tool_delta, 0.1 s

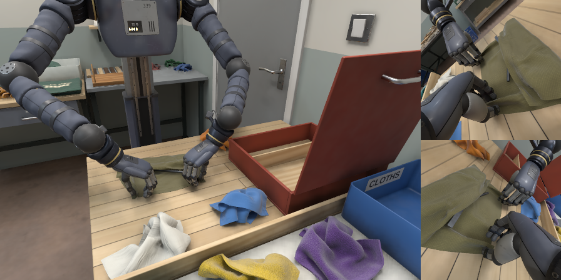R -205 490 613, -1 100 -1, 95 2 31, 20, tips 14 26 125, 21 62 125, 4 61 125, -12 59 121, -28 63 109. L -41 489 677, 1 100 0, 91 -1 42, 14, tips 15 -31 125, 21 -59 126, 4 -60 125, -13 -59 122, -28 -63 109. Base. Camera 1304, 0 46 89, 100 -1 0

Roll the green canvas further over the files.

R500503506500501500492t501506500i500496500m500495500r500495500l500494500 L500498505499500500490t500494500i500506500m500505500r500505500l500506500 B500500500
